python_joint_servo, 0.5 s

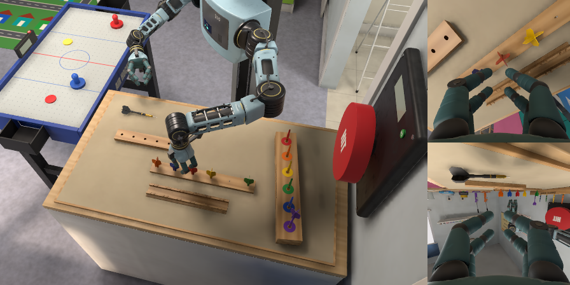R joints 7 45 -25 117 -76 39 30, 452 -51 120, 34 92 -19, -94 34 0, 15, tips 18 -16 131, 19 16 131, -19 16 131, -19 -16 131. L joints 95 66 -97 84 93 -89 -64, 503 409 109, -2 0 -100, -14 99 0, 20, tips 19 18 131, 19 -18 131, -19 -18 131, -19 18 131. Torso joints 644. Base. Camera 753 1015 1142, -31 -50 -81, -85 53 0
right.servo_j([0.127, 0.781, -0.439, 2.044, -1.327, 0.674, 0.517])
right.gripper.move(0.015)
right.move_thumb(0.018, -0.016, 0.131)
right.move_index(0.019, 0.016, 0.131)
right.move_middle(-0.019, 0.016, 0.131)
right.move_ring(-0.019, -0.016, 0.131)
left.servo_j([1.665, 1.154, -1.701, 1.468, 1.621, -1.545, -1.116])
left.gripper.move(0.020)
left.move_thumb(0.019, 0.018, 0.131)
left.move_index(0.019, -0.018, 0.131)
left.move_middle(-0.019, -0.018, 0.131)
left.move_ring(-0.019, 0.018, 0.131)
torso.move(0.644)
base.move(0.000, 0.000, 0.000)

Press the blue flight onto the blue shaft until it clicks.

right.servo_j([0.126, 0.783, -0.438, 2.046, -1.327, 0.674, 0.518])
right.move_middle(-0.019, 0.016, 0.132)
left.servo_j([1.621, 0.999, -1.695, 1.373, 1.615, -1.491, -0.965])
